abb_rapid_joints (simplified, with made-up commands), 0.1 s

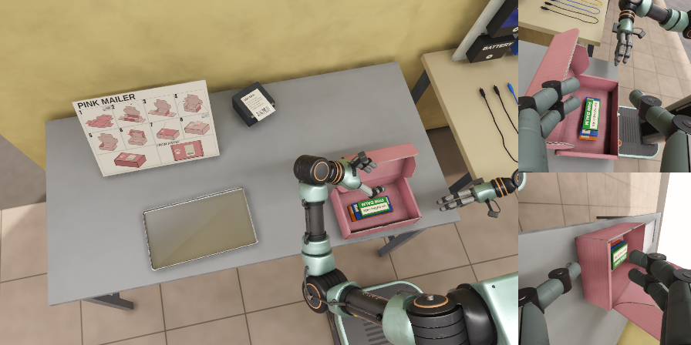R joints -7 14 106 71 -91 -81, 378 -102 916, 0 85 -53, -1 53 85, 53, tips 0 -36 145, 12 35 147, -12 35 147. L joints 21 26 105 89 -106 44, 463 160 1106, -7 -83 -55, -98 -4 19, 55, tips 0 36 145, 12 -35 147, -12 -35 147. Torso joints 788. Base. Camera 128 579 2185, 37 -9 -93, -23 -97 1
T_ROB_R: MoveAbsJ [-7.3,13.7,106.0,71.5,-91.3,-81.5], v10, fine, tool0;
T_ROB_R: g_MoveTo 53.3;
T_ROB_R: Set_thumb [0.0,-35.8,145.2];
T_ROB_R: Set_index [11.5,34.6,146.7];
T_ROB_R: Set_middle [-11.5,34.6,146.8];
T_ROB_L: MoveAbsJ [21.5,25.7,104.7,89.5,-106.4,43.7], v10, fine, tool0;
T_ROB_L: g_MoveTo 54.8;
T_ROB_L: Set_thumb [0.0,36.5,145.3];
T_ROB_L: Set_index [11.5,-35.5,146.5];
T_ROB_L: Set_middle [-11.5,-35.4,146.6];
Set_torso [788.2];
Set_base [0.0,0.0,0.0];

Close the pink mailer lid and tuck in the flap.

T_ROB_R: MoveAbsJ [-5.2,8.8,101.7,66.7,-92.0,-84.0], v200, fine, tool0;
T_ROB_R: g_MoveTo 53.0;
T_ROB_R: Set_thumb [0.0,-36.0,145.6];
T_ROB_R: Set_index [11.5,34.4,146.6];
T_ROB_R: Set_middle [-11.5,34.4,146.8];
T_ROB_L: MoveAbsJ [27.3,21.1,93.4,86.8,-109.9,42.8], v500, fine, tool0;
T_ROB_L: Set_thumb [0.0,36.7,145.3];
T_ROB_L: Set_index [11.5,-35.0,146.5];
T_ROB_L: Set_middle [-11.5,-34.9,146.5];
